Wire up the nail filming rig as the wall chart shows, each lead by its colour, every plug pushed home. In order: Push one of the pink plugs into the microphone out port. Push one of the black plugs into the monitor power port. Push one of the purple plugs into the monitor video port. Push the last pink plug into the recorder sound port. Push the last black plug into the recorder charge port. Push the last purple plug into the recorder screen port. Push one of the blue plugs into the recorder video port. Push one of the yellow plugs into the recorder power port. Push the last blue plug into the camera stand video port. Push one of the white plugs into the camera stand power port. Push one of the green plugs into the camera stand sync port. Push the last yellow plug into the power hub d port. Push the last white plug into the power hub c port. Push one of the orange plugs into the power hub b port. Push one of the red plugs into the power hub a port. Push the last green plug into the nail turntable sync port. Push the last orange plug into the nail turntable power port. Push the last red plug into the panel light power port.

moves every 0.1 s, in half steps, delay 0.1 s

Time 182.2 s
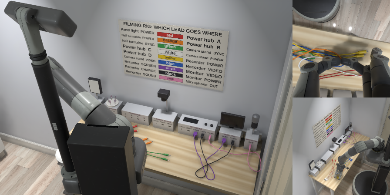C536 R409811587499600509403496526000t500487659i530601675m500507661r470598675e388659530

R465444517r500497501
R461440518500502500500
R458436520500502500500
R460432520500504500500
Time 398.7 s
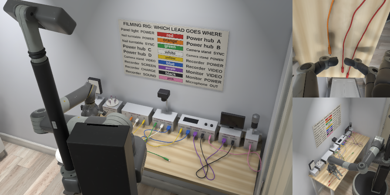C536 R398812611492600500465497406015t500480658i530625657m500518660r470625657e371719520

R496504499
hold
hold
R500500500
hold
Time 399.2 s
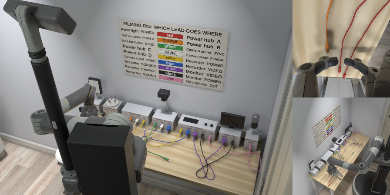C536 R396813610490600500470497405015t500480658i530625657m500518660r470625657e371720520

hold
R485506506
R468514509e502514498
R449524514
R439532517500502500500
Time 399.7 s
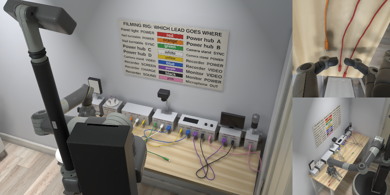C536 R391816612490600499470497405015t500480658i530625657m500518660r470625657e372721520

R445534516
R458532512500502500500
R475526506
R491520503t500504500m500496500
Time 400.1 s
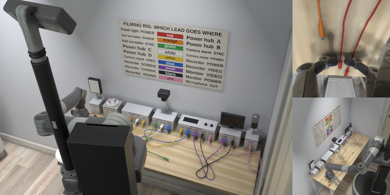C536 R380823615491600499468496405015t500480658i530625657m500518660r470625657e373725522

R500510500t500505500m500495500
Rm500495500
Rt500504500m500495500
Rt500503500m500495500
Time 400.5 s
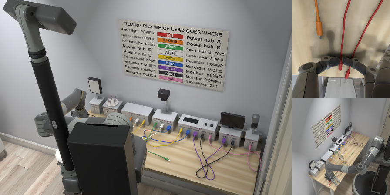C536 R380825615491600499468496405006t500484658i530625657m500513660r470625657e374726522

Rt500503500m500495500
Rt500499500m500499500
Rt500503498i500499501m500494497r500499501
Rt500504498i500496504m500493496r500496504
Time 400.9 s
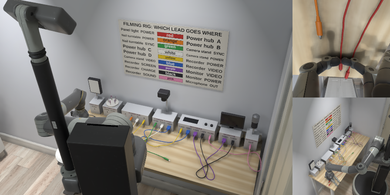C536 R380825615490600499468496405002t500485658i530625657m500510660r470625657e374726522

R500496500i500494505m500493496r500494505
R500490500i500493506m500495497r500493506
R500478500i500494505r500494505e497494495
R500468500i500492506m500494497r500492506
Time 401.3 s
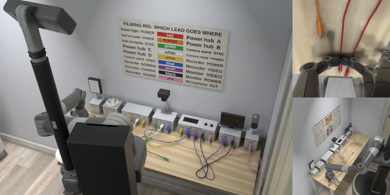C536 R380823615490600499468496405000t500486657i530619662m500508660r470619662e373725522

R500462500i500493505r500493505
R500458500t500504498i500494504r500494504
R500468500i500493505r500493504
R502484500i500492505r500493504
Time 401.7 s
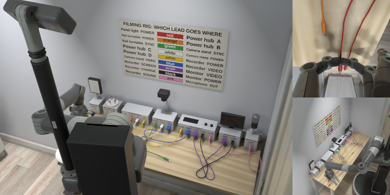C536 R380815615490600500468497405000t500487657i530611668m500508660r470610668e372721521

R502494500i500494504r500492504
Ri500499501r500492504
Ri500499501r500493504
R500500500i500500499r500493503
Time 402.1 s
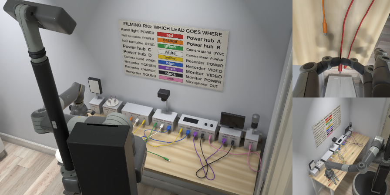C536 R380813615490600499468496405000t500487657i530606672m500508660r470601673e372719521

Ri500502499
R506494499500504500500
R512488498500510498500
R523478495500518498500
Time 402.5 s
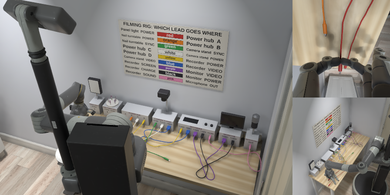C536 R381812615491600500465497406000t500487657i530605672m500508660r470595676e371718521

R533468493501526496500e492486487
R546458493501536496500m500493496
R556452492501544494500t500505497m500492495
R570452493501552492500t500506497m500490494
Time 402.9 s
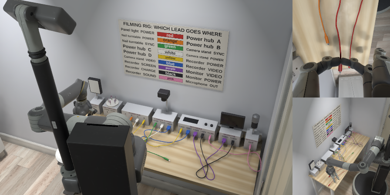C536 R389805613493600502445498417000t500487657i530606672m500508660r470595676e370715519

R580454494499558492500t500507496m500489493e499472504
R587462497497560491500m500488493e505476517
R592472504497560491500t500508495m500486491e512478530
R596488509497562491500m500486492e520486543
